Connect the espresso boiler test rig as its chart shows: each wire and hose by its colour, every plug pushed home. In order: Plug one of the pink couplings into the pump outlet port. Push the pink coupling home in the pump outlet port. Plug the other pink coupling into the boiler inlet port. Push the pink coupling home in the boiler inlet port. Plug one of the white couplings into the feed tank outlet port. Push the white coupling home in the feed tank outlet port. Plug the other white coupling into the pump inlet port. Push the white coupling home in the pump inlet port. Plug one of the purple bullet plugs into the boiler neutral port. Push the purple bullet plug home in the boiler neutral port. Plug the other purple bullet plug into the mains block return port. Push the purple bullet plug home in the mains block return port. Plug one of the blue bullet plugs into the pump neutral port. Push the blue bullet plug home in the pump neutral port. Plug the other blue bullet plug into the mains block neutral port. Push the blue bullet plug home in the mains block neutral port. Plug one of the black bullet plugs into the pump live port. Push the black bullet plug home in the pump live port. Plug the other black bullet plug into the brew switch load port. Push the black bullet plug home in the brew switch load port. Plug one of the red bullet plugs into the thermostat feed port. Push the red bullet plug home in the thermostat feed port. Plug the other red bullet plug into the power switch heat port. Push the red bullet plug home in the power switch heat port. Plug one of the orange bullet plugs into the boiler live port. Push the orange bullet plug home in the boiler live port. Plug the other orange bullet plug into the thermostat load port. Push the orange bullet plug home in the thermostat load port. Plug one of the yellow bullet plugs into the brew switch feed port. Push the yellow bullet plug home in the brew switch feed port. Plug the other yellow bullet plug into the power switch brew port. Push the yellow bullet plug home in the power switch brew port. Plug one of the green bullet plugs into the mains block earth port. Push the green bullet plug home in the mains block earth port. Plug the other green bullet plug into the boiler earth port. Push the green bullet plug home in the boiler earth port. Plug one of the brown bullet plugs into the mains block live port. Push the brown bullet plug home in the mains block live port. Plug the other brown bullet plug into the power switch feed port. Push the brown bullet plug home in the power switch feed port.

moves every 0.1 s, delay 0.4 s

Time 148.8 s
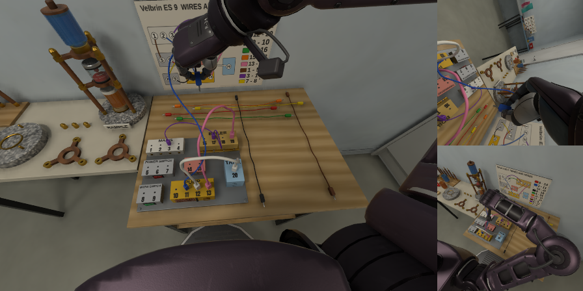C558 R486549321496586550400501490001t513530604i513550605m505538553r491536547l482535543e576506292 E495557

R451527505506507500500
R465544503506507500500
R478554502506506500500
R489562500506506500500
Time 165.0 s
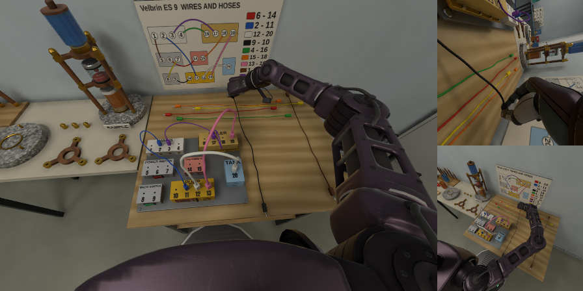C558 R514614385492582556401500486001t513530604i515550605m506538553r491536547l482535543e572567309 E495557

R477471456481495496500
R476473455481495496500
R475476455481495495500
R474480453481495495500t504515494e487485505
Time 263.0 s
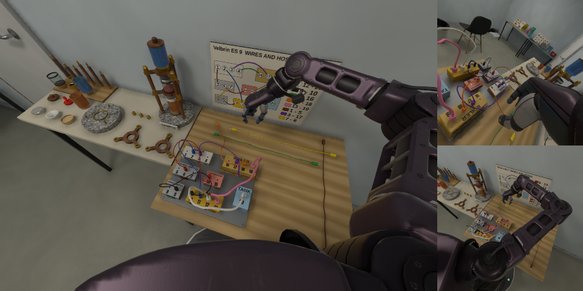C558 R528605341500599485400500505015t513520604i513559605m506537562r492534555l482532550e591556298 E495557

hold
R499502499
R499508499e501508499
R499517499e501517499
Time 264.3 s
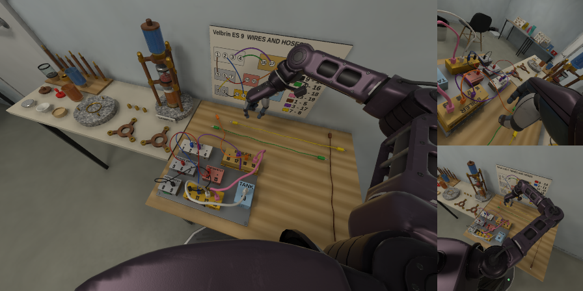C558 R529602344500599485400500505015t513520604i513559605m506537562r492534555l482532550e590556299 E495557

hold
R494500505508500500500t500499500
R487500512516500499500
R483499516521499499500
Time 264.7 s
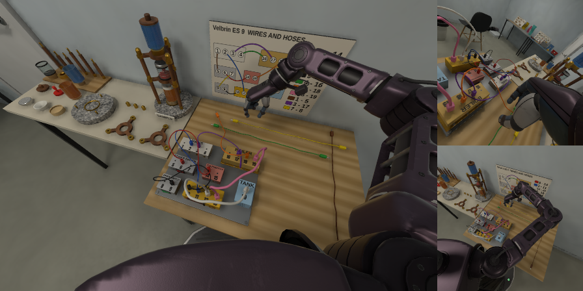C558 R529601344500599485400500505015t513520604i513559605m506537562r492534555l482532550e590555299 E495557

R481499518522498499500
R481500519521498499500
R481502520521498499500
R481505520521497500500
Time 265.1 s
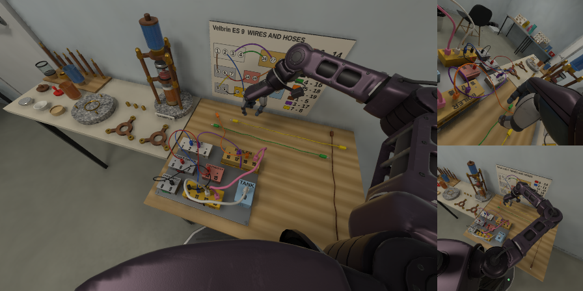C558 R526601348500600498400500505016t513520604i513559605m506537562r492534555l482532550e590555299 E495557

R480509520521496500500
R482518518521495500500
R484526516521495500500e494514503
R485533516521494501500
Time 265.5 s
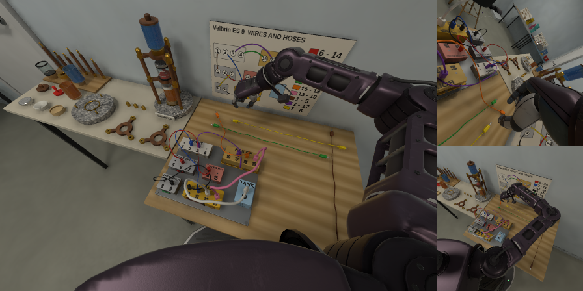C558 R519602356501597525400501502016t513520604i513559605m506537562r492534555l482532550e589555300 E495557

R483535518520492502500
R481536522518490502500
R480536525516489502500
R480534526514489502500
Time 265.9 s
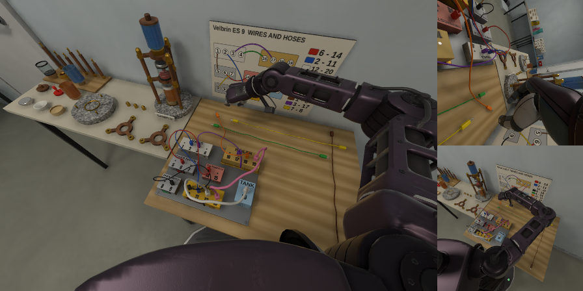C558 R513609365498586550400501496016t513520604i513559605m506537562r492534555l482532550e586560302 E495557

R480532526511489502500
R483529523508489501500
R486526518505490501500
R490523511503493501500
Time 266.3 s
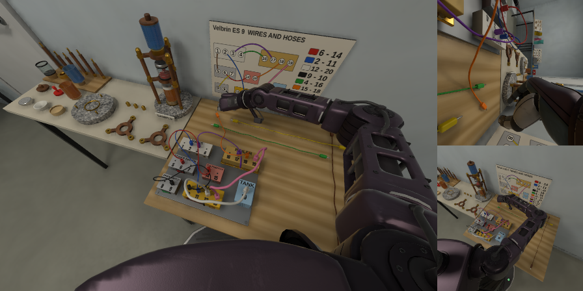C558 R505622374488573567402500483016t513520604i513559605m506537562r492534555l482532550e579570304 E495557

R494519505501496501500
R497512501
hold
hold
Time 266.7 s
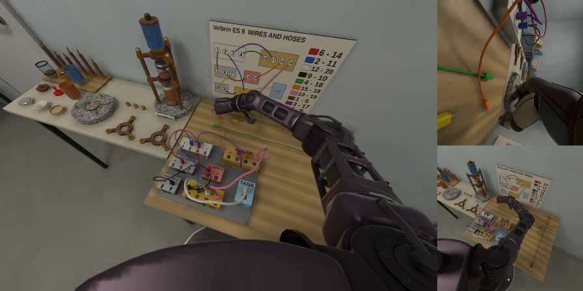C558 R499632382477566571405500469016t513520604i513559605m506537562r492534555l482532550e566584305 E495557

hold
R500506499t500501500i500499500
R500513499500501500500
R500517499
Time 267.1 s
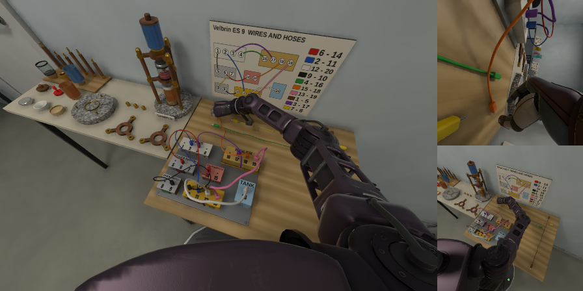C558 R498637383475566571406500467016t513520604i513559605m506537562r492534555l482532550e560588305 E495557

R500514499
R499509499
Ri500501500
hold
hold
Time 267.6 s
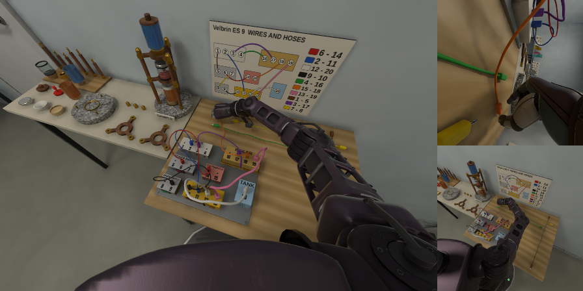C558 R498641383475566571405500468015t513520604i513558605m506537562r492534555l482532550e558590305 E495557

Rt500504500i500496500
hold
Rt500504500i500495500
Rt500504500i500495500
Ri500495500
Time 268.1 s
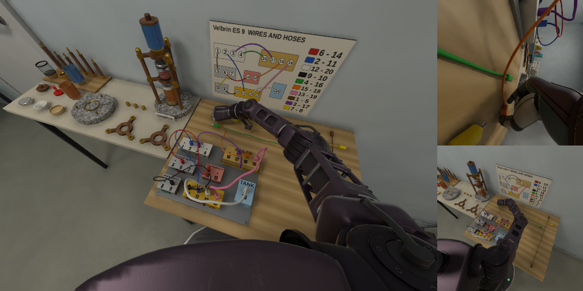C558 R498643383475566571405500468015t513521604i513559605m506537562r492534555l482532550e556592304 E495557

Rt500504500i501495500
Rt500504500i501495500
Rt500504500i501495500
Rt500503499i500496499
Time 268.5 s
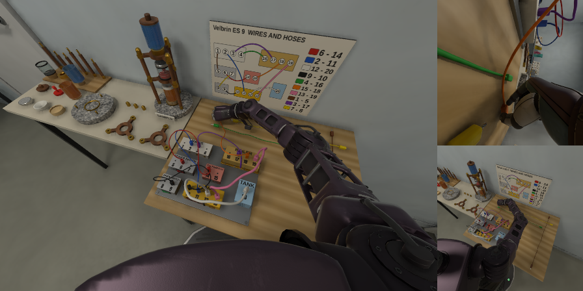C558 R498643383475566571405500468008t513525604i513553605m506537562r492534555l482532550e556592304 E495557

Rt501509497i501491496m500500498r500500498l500501499
Rt501514495i502486494m500500497l500500498
Rr500500497l501500498
Rt501515495i502486495m500500497l501500498
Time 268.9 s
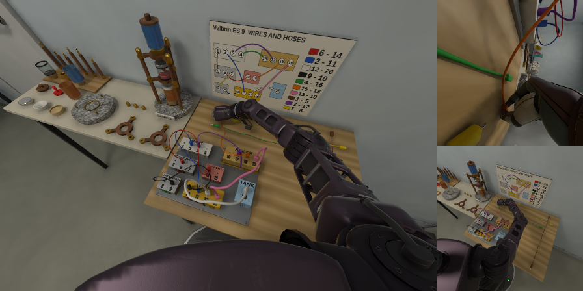C558 R498643383475566571405500468003t513528605i514550606m506537562r492534555l482532550e556592304 E495557

R499500499r500500498l501500498
Rt502515495m500500497r500500498l500500498
hold
Ri503486494m500500498r500500498l500500498
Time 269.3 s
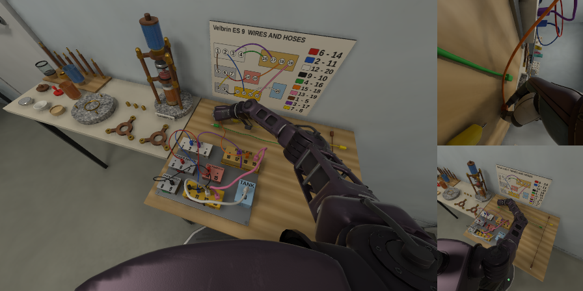C558 R498643383475566571405500468002t513529604i513548605m506537559r492534553l482533548e556592304 E495557

Rm500500498r500500498
hold
Rm500500498r500501498l500501499
hold
R500499499
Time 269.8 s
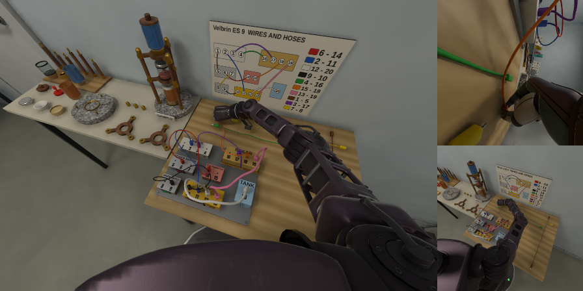C558 R498643383475566571405500468001t512529604i513548605m506537556r492534551l482533545e556592305 E495557

R500491497
R500482495e518487503
R499471489495501498500t503515495m500501499r499501499l500501499e525475506
R499465482488501496500
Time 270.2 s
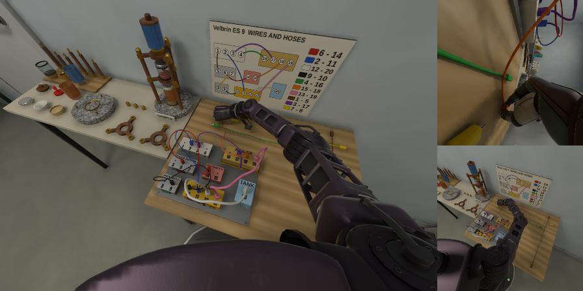C558 R498643384475565571405500468001t512529604i515548605m506537554r492534549l482533544e556592305 E495557

R498461476483501495500
R499459473481501494500
R499458471480502493500
R499457470480502493500
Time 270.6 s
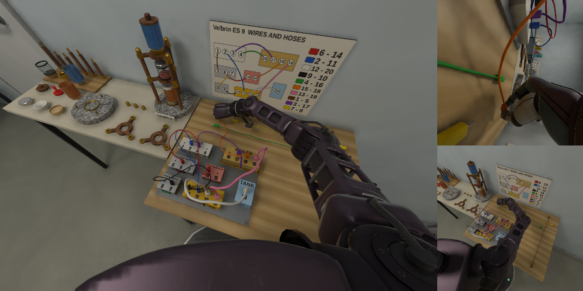C558 R498637382476567570405500468001t512529604i515548605m506538553r492535548l482534544e562587305 E495557

R498458469480501494500e507462506
R498459468479501494500e503467505
R498461466479501494500t504515494r500501500e501470504
R498464465479501494500
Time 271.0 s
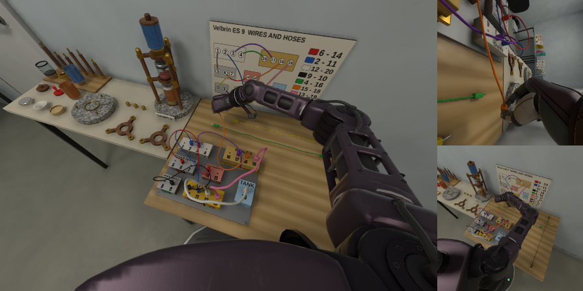C558 R498623372483583553405500470002t513529604i515548605m506538553r491535547l482535543e570572309 E495557

R498467461479501494500
R498471459479501495500
R498476456479501495500
R498482454479501495500
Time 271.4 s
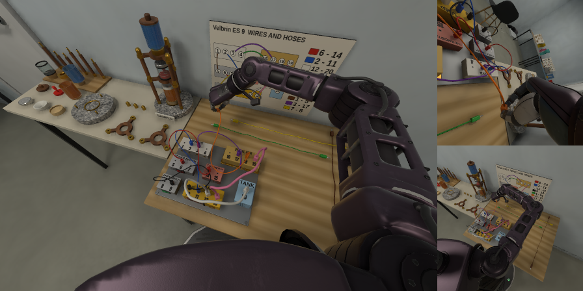C558 R498608359491595530404500472002t513529604i515548605m506538553r491535547l482535543e572559310 E495557

R497490452479501494500
R497496452479501494500
R498504452479501495500e504500499
R499512453479501495500t502514495e504504498
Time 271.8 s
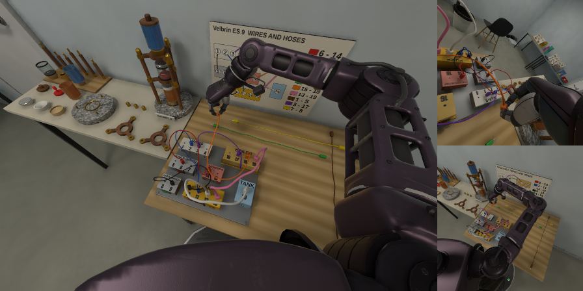C558 R498598343499600504403500474002t515529604i515549605m506538553r491536547l482535543e573552310 E495557

R498522459479502496500e501514499
R498533466479502495500e496523501
R498540479481501496500
R498543488482501496500
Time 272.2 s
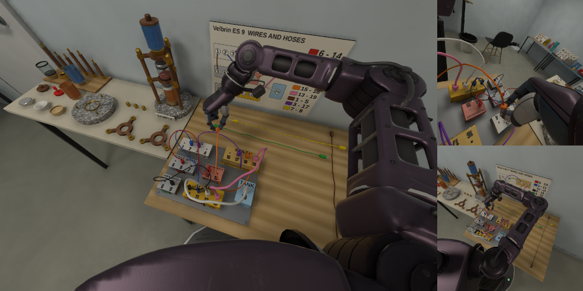C558 R498596324506597477403500476002t515529604i515549605m506538553r491536547l482535543e574552310 E495557

R498540493484501497500
R499536495486501497500
R499528496491501498500
R499522498
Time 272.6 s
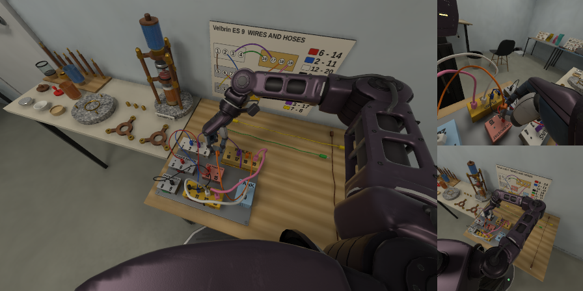C558 R498605311511589455403500478002t515529604i515549605m506538553r491536547l482535543e573558310 E495557

R499512499
hold
hold
hold
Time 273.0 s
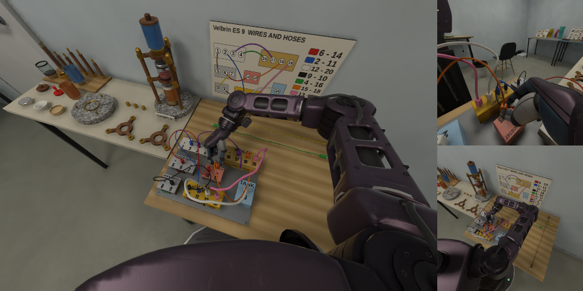C558 R498619308513577437402500479002t515529604i515549605m506538553r491536547l482535543e568570310 E495557

R499501499e500497501
R499505499501500500500
R498509500502500500500
R498510500
R498508500
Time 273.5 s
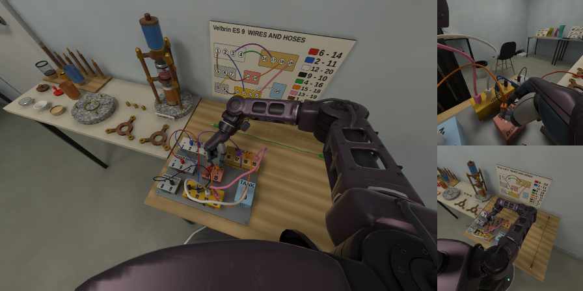C558 R498623308513576436402500479002t515529604i515549605m506538553r491536547l482535543e568572310 E495557

R499506499
R499504499
R499503499
R499503499
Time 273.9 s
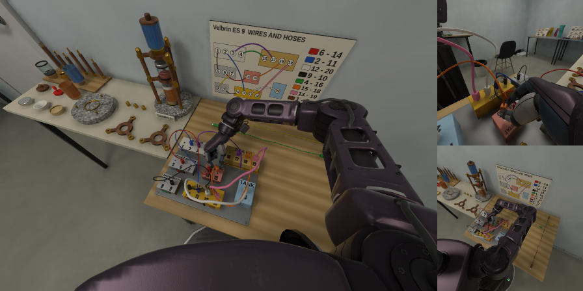C558 R498626308513577437402500479002t515529604i515549605m506538553r491536547l482535543e567572310 E495557

R499503499
R499503499
hold
R500501499
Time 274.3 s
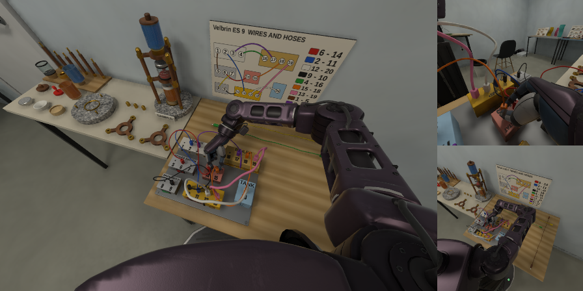C558 R498628308513577437402500479002t515529604i515549605m506538553r491536547l482535543e566573310 E495557

hold
hold
R500501499t501515495i501483493
R500502499t501516494i501482492
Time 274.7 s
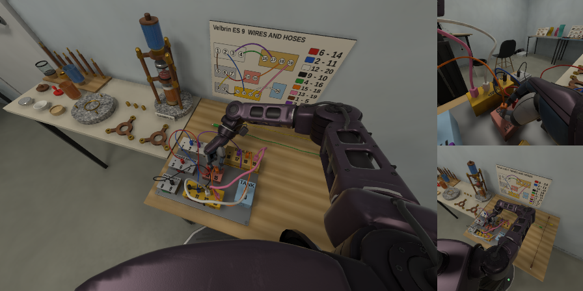C558 R498629309513577437402500479002t515529604i515549605m506538553r491536547l482535543e566574310 E495557

R501504499
R501505499
R501505499i496481491
R500505498
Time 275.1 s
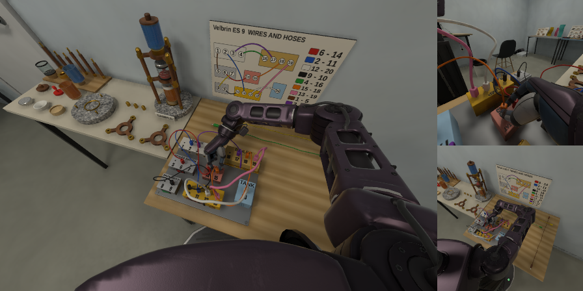C558 R498629309513577437402500479002t515529604i515548605m506538553r491536547l482535543e566574310 E495557

R499505498t503516494i496481491
hold
Ri500482492
Ri503484494
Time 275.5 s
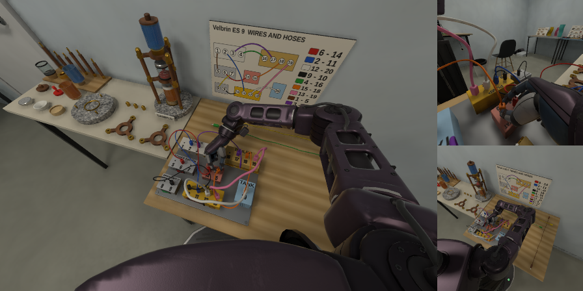C558 R498630309513577437402500479001t515530604i522547605m506538553r491536547l482535543e566574310 E495557

hold
Rt498517493i499483492
Rt498515494i501484493m500499501
R500501499t497507498i501493497m500499504r500500502l500500502
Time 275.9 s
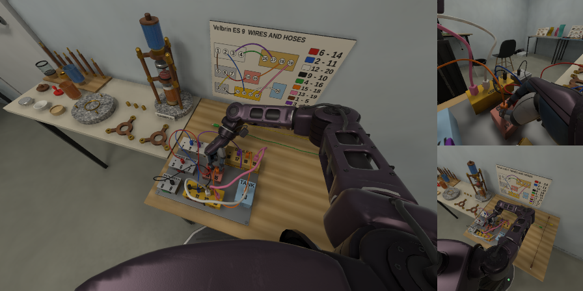C558 R498631309513577437402500479002t517529604i515548605m506538553r491536547l482535543e566575310 E495557

R500501500t497499500i500503500m500499507r500498504l501498506
R499500500t497496500i499506500m499499508r500498507
Rt497496500i499506500l500499503
R498499499t498496500i499506500r500500504l500500502
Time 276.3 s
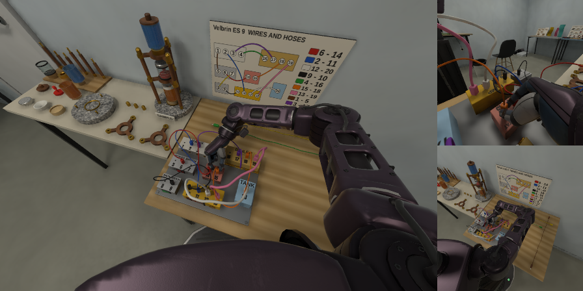C558 R498631309513577437402500479002t516529604i513548605m506538553r491536547l482535543e566575310 E495557

R498494498t500498500i499506501m500500501
R499487496t500500501i499507501r500500501
R499484496t501505500i500499501l500500501
R500486496
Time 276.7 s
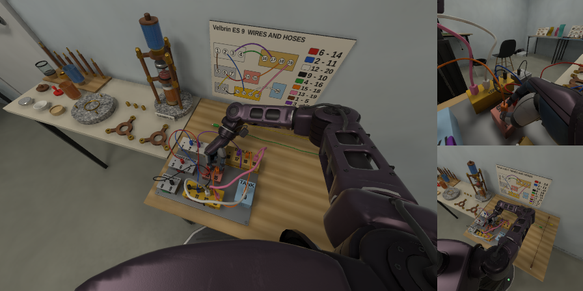C558 R498631309513577437402500479005t513526604i513550605m505536561r491534554l482533548e566575309 E495557

R500491498t500506500i500495500
Rt500505500i501494500
Rt500504500i501495500
Rt500505500i501495500
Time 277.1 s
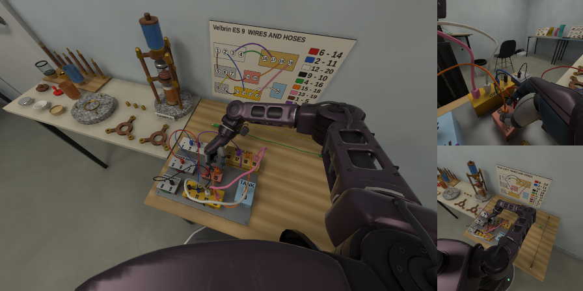C558 R498628308513577437402500479009t512524605i513555605m505536562r492534555l482533549e567573309 E495557

R499501499t500505500i501494500
R499503499t499505500i500494499e499498501
R499505499t499507499
R500506499i500494498
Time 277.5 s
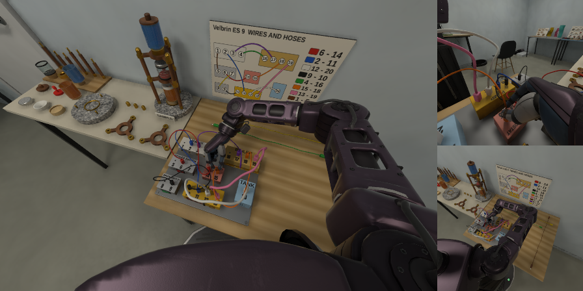C558 R498625307513577437402500479000t513531605i514548606m505536562r492534556l482533550e568572309 E495557

R500507500t501511497i502490497r500500499
R501508500t501518493i503482493m500500498r500500497l501500498
R501509500t502523489i505476489m500500497
R501510499t501523489i504476488
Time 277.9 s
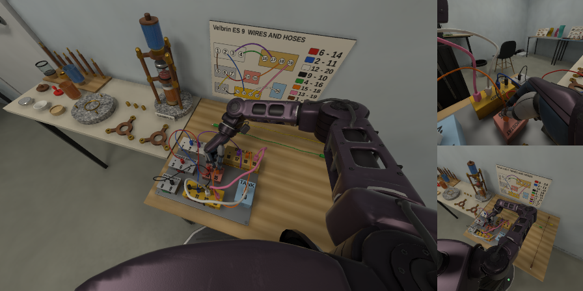C558 R498625308513577437402500479000t513534606i514545606m505536562r492534556l482533550e568571310 E495557

R501511499m500500497r500500498l501500498
R502512499i504478489r500500498
Rm500500497r500500498l500500498
R501509500r500500498l500500498
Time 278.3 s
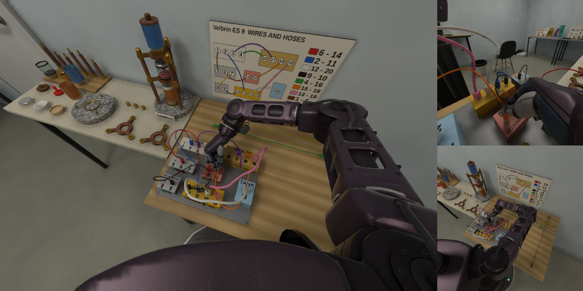C558 R498626308513577437402500479000t517537605i515543606m505536560r492534553l482533549e567572310 E495557

R501509499m500500497r500500498
Rr500500498l500500498
Rm500500498r500501498l500501498
Rm500501498
